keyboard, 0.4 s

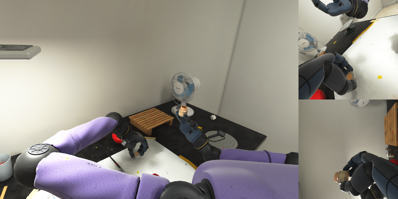R 147 312 614, -56 -80 -23, -42 3 91, 23, tips 14 16 106, 26 54 108, 7 54 108. L -21 514 619, 0 100 1, -81 1 -58, 22, tips 17 -19 105, 26 -56 106, 7 -56 106. Camera 1307, 2 39 92, 100 -6 0

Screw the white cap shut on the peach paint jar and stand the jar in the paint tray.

R> d1 f1 s1 k3 l2 x15 L> d7 r78 w13 q22 x15
